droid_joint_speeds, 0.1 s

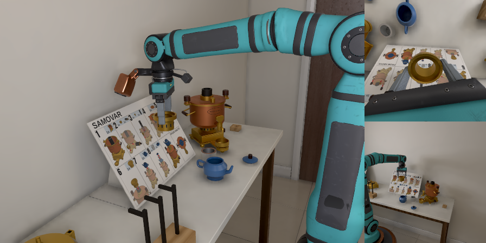R joints -4 -8 105 0 82 -26, 576 35 241, 0 1 -100, -50 87 1, 77. Camera -110 721 564, 63 -70 -33, -76 -65 -4

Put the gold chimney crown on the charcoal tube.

[0.44, 0.13, -0.23, -0.03, 0.09, 0.26, 0.34]
